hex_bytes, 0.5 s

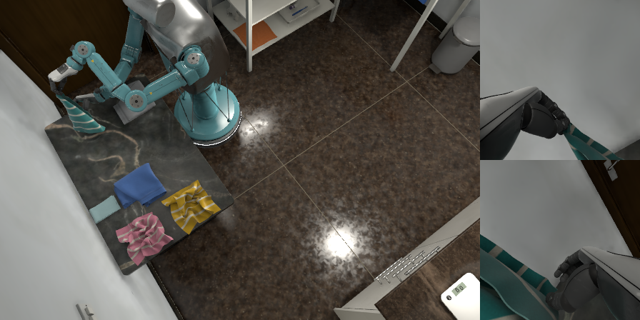R -852 1529 852, -43 20 -88, -89 9 46, 32, tips 15 23 124, 21 70 126, 4 71 125. L -807 1288 832, -36 87 -35, 62 50 60, 0, tips 15 -47 123, 22 -51 126, 4 -43 124. Base. Camera 2409, -3 93 37, 100 3 0

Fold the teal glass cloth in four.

800800800800800800D218028487FC8007807F780178F805800800800800800800FFF800800800800800800800800800800800800
